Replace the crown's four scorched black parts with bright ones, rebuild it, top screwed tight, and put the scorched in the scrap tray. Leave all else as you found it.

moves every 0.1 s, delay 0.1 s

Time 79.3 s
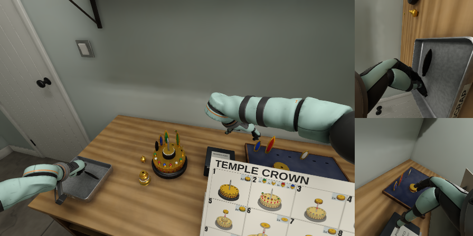C536 R559599359509593536597500475081t513490603i518589604m503590605e571539290 L394635344452584527450499413000t514468605i520456606m505457606e369571252 E515531

L501518498
L501510498
hold
L501498499
hold
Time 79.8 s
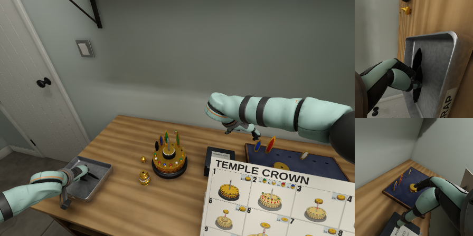C536 R559599359509593536597500475081t513490603i518589604m503590605e571539290 L394642344452584527450499413000t514468605i520456606m505457606e370578251 E515531

hold
Lt499487495i499506498
R501498498
R501497497
hold
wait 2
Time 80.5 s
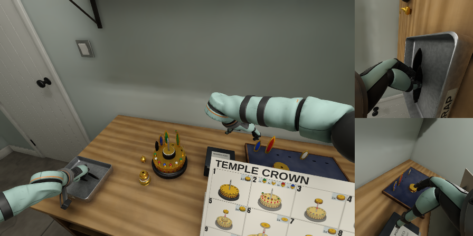C536 R559599358509593536597500475081t513490603i518589604m503590605e572539290 L394642344452584527450499413000t514468605i521456606m505457606e370578251 E515531

Le499493505
Le496477514
Le496465523
L501498499500500499500e498464524
L501498499e501469522
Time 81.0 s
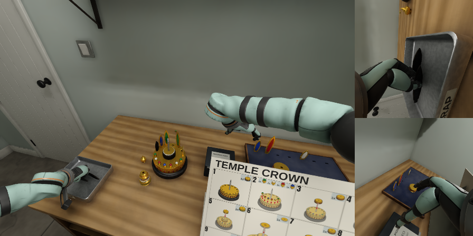C536 R559599359510593536597500475081t513490603i518589604m503590605e572539290 L394642344452584527450500413000t514468605i521456606m505457606e369570257 E515531

Le503472521
Re499501500 Le505475521
Le505480519
Le505483516
L500498499e504488511
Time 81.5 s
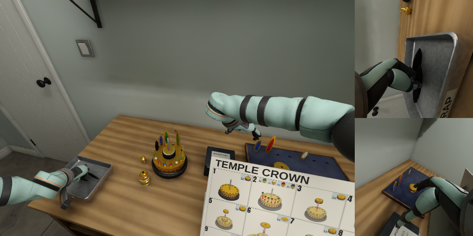C536 R559599358510593536597500475081t513490603i518589604m503590605e572538289 L394642343453584527450500413000t514468605i521456606m505457606e371554268 E515531

Le502496505
R501499498
hold
hold
L500498498t499489497i498505498m500504498
